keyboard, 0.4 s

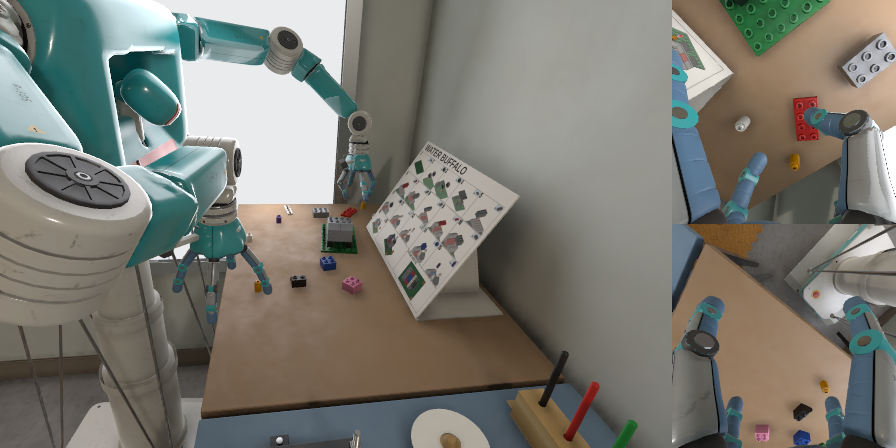R -164 366 515, 0 100 1, -5 -1 100, 126, tips 0 -73 123, 72 0 123, 0 72 123, -72 0 123. L 88 401 1088, 3 99 -10, -98 1 -22, 53, tips 0 33 123, 96 0 108, 0 -33 123, -92 0 112. Base. Camera 478, 3 42 91, 100 -6 0

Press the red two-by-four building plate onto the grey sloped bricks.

L> a13 f8 w9 q25 x1
